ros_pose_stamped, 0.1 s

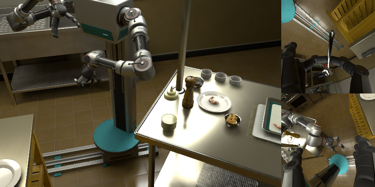R 364 -11 421, 27 61 -74, 62 -70 -35, 126, tips 0 -75 145, 23 74 147, 0 74 147, -23 74 147. L 391 68 77, 31 -42 -85, 95 6 32, 2, tips 0 12 128, 23 -82 144, 0 -7 131, -23 -82 144. Base. Camera 1361 1159 1058, -67 -44 -60, -55 83 0
right_pose: {position: {x: 0.3642, y: -0.0115, z: 0.4210}, orientation: {x: -0.892, y: -0.278, z: -0.233, w: 0.270}}
right_gripper: {position: 0.1261}
right_thumb: {thumb_x: 0.0000, thumb_y: -0.0753, thumb_z: 0.1451}
right_index: {index_x: 0.0230, index_y: 0.0736, index_z: 0.1467}
right_middle: {middle_x: 0.0000, middle_y: 0.0736, middle_z: 0.1467}
right_ring: {ring_x: -0.0230, ring_y: 0.0736, ring_z: 0.1467}
left_pose: {position: {x: 0.3905, y: 0.0678, z: 0.0771}, orientation: {x: 0.683, y: 0.679, z: -0.037, w: 0.268}}
left_gripper: {position: 0.0015}
left_thumb: {thumb_x: 0.0000, thumb_y: 0.0124, thumb_z: 0.1284}
left_index: {index_x: 0.0230, index_y: -0.0819, index_z: 0.1438}
left_middle: {middle_x: 0.0000, middle_y: -0.0068, middle_z: 0.1306}
left_ring: {ring_x: -0.0230, ring_y: -0.0822, ring_z: 0.1437}
base: {forward: 0.0000, left: 0.0000, turn_left: 0.000}

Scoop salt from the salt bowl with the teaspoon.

right_pose: {position: {x: 0.3623, y: -0.0109, z: 0.4204}, orientation: {x: -0.891, y: -0.279, z: -0.232, w: 0.271}}
left_pose: {position: {x: 0.3632, y: 0.0411, z: 0.0666}, orientation: {x: 0.712, y: 0.634, z: -0.030, w: 0.300}}
left_gripper: {position: 0.0000}
left_thumb: {thumb_x: 0.0000, thumb_y: 0.0084, thumb_z: 0.1264}
left_index: {index_x: 0.0230, index_y: -0.0816, index_z: 0.1439}
left_middle: {middle_x: 0.0000, middle_y: -0.0001, middle_z: 0.1271}
left_ring: {ring_x: -0.0230, ring_y: -0.0826, ring_z: 0.1433}
base: {forward: 0.0000, left: 0.0001, turn_left: 0.000}
